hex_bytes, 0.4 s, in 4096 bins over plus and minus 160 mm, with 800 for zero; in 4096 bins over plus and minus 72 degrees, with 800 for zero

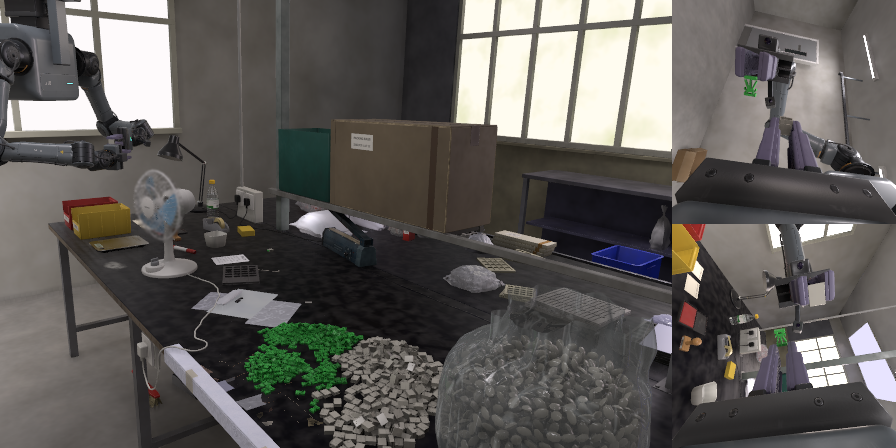R -831 262 2111, 13 0 99, 0 -100 0, 13. L -900 214 2138, -14 0 -99, 0 -100 0, 16. Base. Camera 697, 1 24 97, 100 -3 0

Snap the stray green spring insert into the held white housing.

8679E47FE8047F37D7FFF800800800800800800FFF800800800
